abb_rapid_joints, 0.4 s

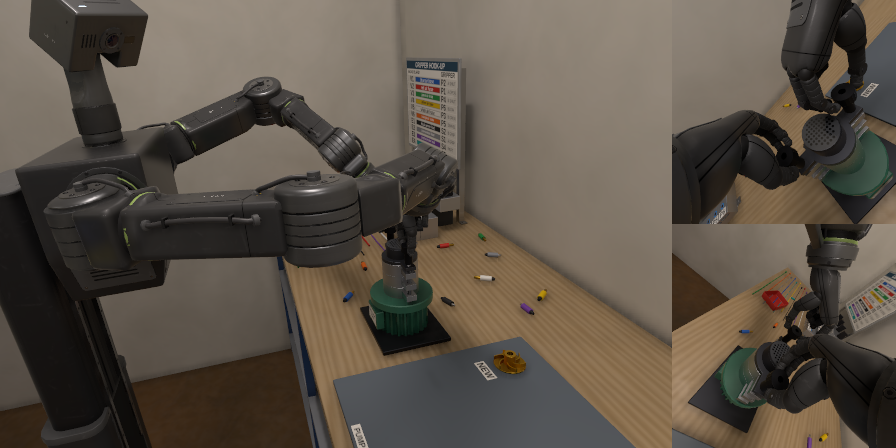R joints 93 31 -97 79 119 -59 -47, 565 -57 223, 0 -2 -100, 7 100 -2, 26, tips 16 19 104, 20 58 105, 6 58 105, -8 34 49, -18 33 45. L joints 109 27 -115 103 66 -57 77, 561 48 222, -2 0 -100, -99 16 2, 26, tips 11 -21 104, 20 -59 105, 5 -59 105, -8 -33 50, -18 -33 45. Torso joints 832. Base. Camera 285 -818 604, 17 91 -37, 97 -22 -9
T_ROB_R: MoveAbsJ [93.2,31.2,-96.7,78.7,118.9,-58.6,-46.7], vmax, fine, tool0;
T_ROB_R: g_MoveTo 25.8;
T_ROB_R: Set_thumb [16.2,19.5,104.2];
T_ROB_R: Set_index [19.6,57.8,105.0];
T_ROB_R: Set_middle [5.6,58.0,104.6];
T_ROB_R: Set_ring [-7.7,33.6,49.4];
T_ROB_R: Set_little [-18.0,32.6,45.0];
T_ROB_L: MoveAbsJ [108.9,27.1,-115.4,103.0,65.7,-57.2,77.5], vmax, fine, tool0;
T_ROB_L: g_MoveTo 25.7;
T_ROB_L: Set_thumb [10.8,-20.9,104.0];
T_ROB_L: Set_index [20.3,-59.3,104.9];
T_ROB_L: Set_middle [5.5,-59.1,105.1];
T_ROB_L: Set_ring [-8.0,-33.4,49.6];
T_ROB_L: Set_little [-18.2,-33.3,44.8];
Set_torso [832.1];
Set_base [0.0,0.0,0.0];

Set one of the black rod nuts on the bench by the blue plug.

T_ROB_R: MoveAbsJ [109.3,32.2,-116.8,101.3,75.6,-42.9,48.6], vmax, fine, tool0;
T_ROB_R: g_MoveTo 36.4;
T_ROB_R: Set_thumb [12.6,14.9,104.2];
T_ROB_R: Set_index [19.6,63.8,105.0];
T_ROB_R: Set_middle [5.6,63.0,104.6];
T_ROB_R: Set_ring [-8.8,34.6,53.9];
T_ROB_R: Set_little [-18.0,32.6,48.1];
T_ROB_L: MoveAbsJ [98.2,34.0,-103.5,89.6,106.2,-45.4,-15.2], vmax, fine, tool0;
T_ROB_L: g_MoveTo 37.0;
T_ROB_L: Set_thumb [12.7,-14.8,104.0];
T_ROB_L: Set_index [20.2,-63.3,104.9];
T_ROB_L: Set_middle [5.5,-63.3,105.0];
T_ROB_L: Set_ring [-8.0,-34.3,54.1];
T_ROB_L: Set_little [-18.2,-33.3,47.8];
Set_torso [831.3];
Set_base [0.0,-0.1,0.0];
